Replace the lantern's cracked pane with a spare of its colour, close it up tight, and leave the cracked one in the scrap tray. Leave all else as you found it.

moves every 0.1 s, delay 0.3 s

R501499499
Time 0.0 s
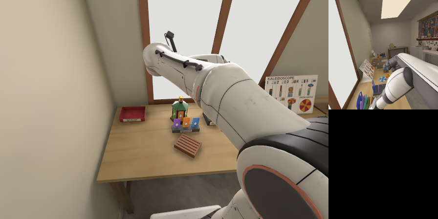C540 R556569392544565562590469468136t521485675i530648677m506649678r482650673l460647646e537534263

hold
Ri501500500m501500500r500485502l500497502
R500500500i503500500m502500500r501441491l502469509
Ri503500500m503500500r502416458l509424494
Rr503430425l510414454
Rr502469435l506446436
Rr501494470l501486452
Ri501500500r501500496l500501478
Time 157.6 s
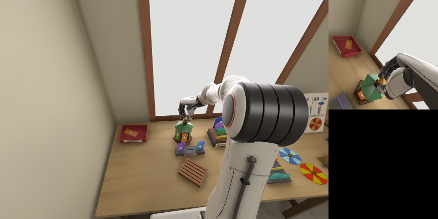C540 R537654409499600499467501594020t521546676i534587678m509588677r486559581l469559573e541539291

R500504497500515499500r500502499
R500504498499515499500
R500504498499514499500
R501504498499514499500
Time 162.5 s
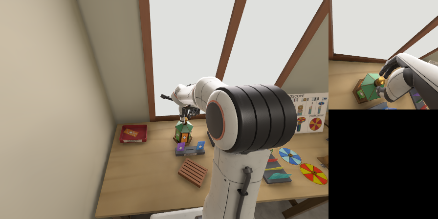C540 R536654409501600498543501590040t521536676i534597678m509597678r486558593l470555585e535538288

R502499500501484501500
R502499500501485501500
R502499499500485501500
R501499499500486501500
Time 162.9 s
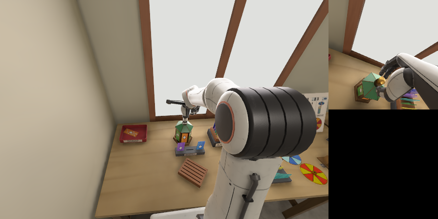C540 R536653409501600499514501599040t521536676i534597678m509597678r486558593l470555585e537537286

R501499500500485501500
R500499500500484501500
R501499500501483501500
R501499500501481501500
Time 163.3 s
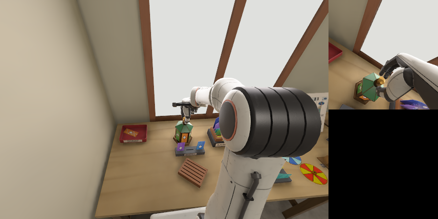C540 R537653409501600499492501600040t521536676i534597678m509597678r486558593l470555585e539538287

R501499499500477501500
R501498500500474501500
R501498500500470501500
R501499500500464501500
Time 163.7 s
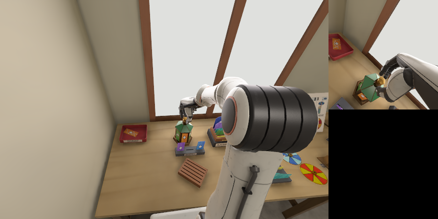C540 R537653409501600500465501594040t521536676i534597678m509597678r486558593l470555585e541539291

R501500500500459501500
R501500500499455501500
R501500500498454501500
R501501499498453500500
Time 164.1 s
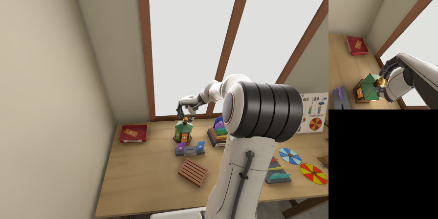C540 R537653409501600501419500559040t521536676i534597678m509597678r486558593l470555585e546544302

R501501499498453500500
R501500499498461500500
R501500499498471500500
R500500499498485500500
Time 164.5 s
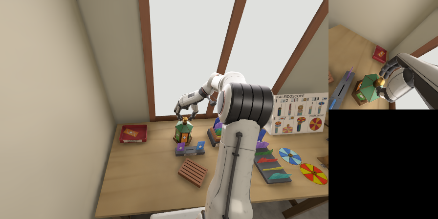C540 R537653409500600501400501493040t521536676i534597678m509597678r486558593l470555585e549556320

hold
hold
hold
Rt500502501i500497500m500496500
